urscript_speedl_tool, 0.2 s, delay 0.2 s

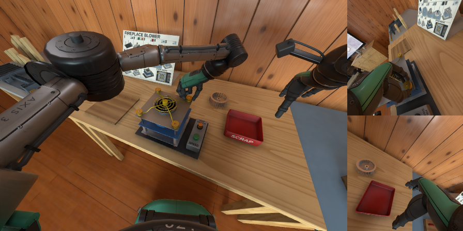R 348 260 275, 0 100 0, 63 0 78, 96, tips 15 -12 123, 21 106 124, 4 106 125, -13 107 122, -28 104 102. L 62 314 379, 0 100 1, 95 0 -33, 21, tips 12 -27 124, 24 -64 126, 6 -64 125, -10 -42 56, -22 -42 51. Base. Head 4 41. Camera 481, -1 75 66, 100 1 0

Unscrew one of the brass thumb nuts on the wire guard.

speedl(in_tool([0.000, 0.000, 0.000, 0.00, 0.00, 0.00]), a=5) # right
rq_move(0) # right
set_thumb([0.000, 0.000, 0.000]) # right
set_index([0.000, 0.000, 0.000]) # right
set_middle([0.000, 0.000, 0.000]) # right
set_ring([0.000, 0.000, 0.000]) # right
set_little([0.000, 0.000, 0.000]) # right
speedl(in_tool([0.006, -0.001, -0.001, -0.01, 0.01, 1.68]), a=5) # left
rq_move(167) # left
set_thumb([0.008, 0.024, -0.002]) # left
set_index([0.000, -0.023, 0.000]) # left
set_middle([0.000, -0.017, 0.000]) # left
set_ring([0.001, 0.007, 0.020]) # left
set_little([-0.002, 0.005, 0.013]) # left
set_base([0.000, 0.000, 0.00])
set_head([0.00, 0.00])
